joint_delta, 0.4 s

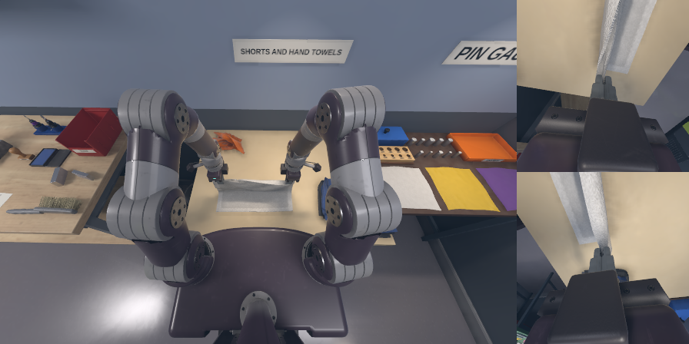R joints -10 22 23 114 0 20 -80, 383 -135 954, 1 0 -100, 100 0 1, 4. L joints -4 19 28 112 0 20 -86, 384 167 954, 1 0 -100, -100 0 -1, 4. Torso joints 761. Base. Head 0 58. Camera 11 0 1623, 53 0 -85, 0 -100 0

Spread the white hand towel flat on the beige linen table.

R512617495384498501490496 L506621493382501505494496 B500500500
